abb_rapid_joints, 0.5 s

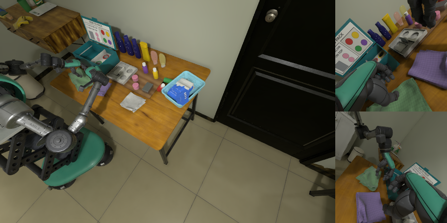R joints -2 60 16 112 117 -67 -64, 438 -266 853, 15 40 -90, 32 85 43, 40, tips 15 20 124, 21 74 125, 4 75 125, -12 75 122, -27 77 109. L joints 55 14 -65 110 13 -86 52, 476 -88 790, 8 -2 -100, -94 34 -8, 31, tips 15 -24 124, 21 -69 126, 4 -70 126, -12 -70 121, -28 -72 110. Torso joints 172. Base. Camera 97 -1014 1528, 42 30 -86, 47 -88 -7
T_ROB_R: MoveAbsJ [-1.6,60.2,15.6,112.1,116.9,-67.5,-64.4], vmax, fine, tool0;
T_ROB_R: g_MoveTo 39.8;
T_ROB_R: Set_thumb [15.1,19.6,124.4];
T_ROB_R: Set_index [20.8,74.2,125.3];
T_ROB_R: Set_middle [3.9,74.5,125.3];
T_ROB_R: Set_ring [-12.4,75.2,121.8];
T_ROB_R: Set_little [-27.4,76.9,109.4];
T_ROB_L: MoveAbsJ [55.1,14.1,-65.1,110.1,13.3,-86.4,51.6], vmax, fine, tool0;
T_ROB_L: g_MoveTo 30.9;
T_ROB_L: Set_thumb [15.3,-23.9,124.5];
T_ROB_L: Set_index [21.3,-69.2,125.5];
T_ROB_L: Set_middle [4.0,-70.3,125.7];
T_ROB_L: Set_ring [-12.5,-69.7,121.4];
T_ROB_L: Set_little [-27.6,-72.1,109.5];
Set_torso [172.0];
Set_base [0.0,0.0,0.0];

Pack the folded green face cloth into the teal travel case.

T_ROB_R: g_MoveTo 39.7;
T_ROB_R: Set_thumb [15.1,19.4,124.4];
T_ROB_R: Set_middle [4.0,73.8,125.2];
T_ROB_R: Set_ring [-12.4,75.1,121.8];
T_ROB_R: Set_little [-27.3,77.4,109.4];
T_ROB_L: MoveAbsJ [55.5,26.5,-60.0,116.7,30.5,-75.3,33.0], vmax, fine, tool0;
T_ROB_L: g_MoveTo 30.7;
T_ROB_L: Set_thumb [15.3,-23.2,124.2];
T_ROB_L: Set_index [21.4,-69.1,125.6];
T_ROB_L: Set_middle [4.0,-70.1,125.7];
T_ROB_L: Set_ring [-12.5,-69.8,121.4];
T_ROB_L: Set_little [-27.5,-72.3,109.5];
Set_base [-0.1,0.1,0.0];
